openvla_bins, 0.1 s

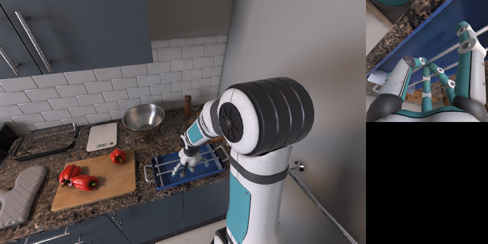R 31 218 827, -1 60 80, -28 -77 58, 7, tips 0 -14 147, 89 -29 145, 8 8 147, -7 8 147, -89 -29 145. Base. Head -16 41. Camera 1677, 0 -75 -66

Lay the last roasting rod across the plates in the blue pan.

124 121 122 128 128 128 19 128 126 128 133 126 125 129 130 128 127 130 128 123 126 125 128 128 128 128 128
